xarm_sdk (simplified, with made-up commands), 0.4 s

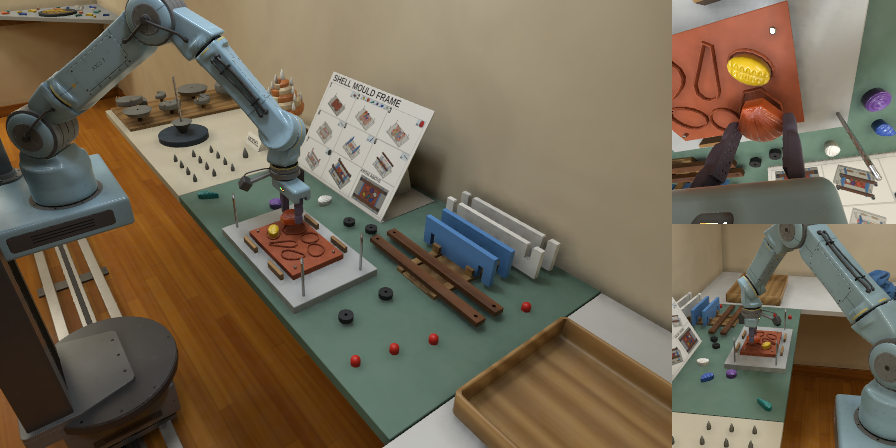R 470 -392 77, 0 1 -100, -1 100 1, 48. Base. Camera 13 -1243 657, 48 68 -55, 82 -58 0
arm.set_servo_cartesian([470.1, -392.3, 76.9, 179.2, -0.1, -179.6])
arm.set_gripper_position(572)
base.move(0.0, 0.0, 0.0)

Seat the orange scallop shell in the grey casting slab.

arm.set_servo_cartesian([470.6, -398.8, 76.7, 179.7, -0.4, -180.3])
arm.set_gripper_position(457)
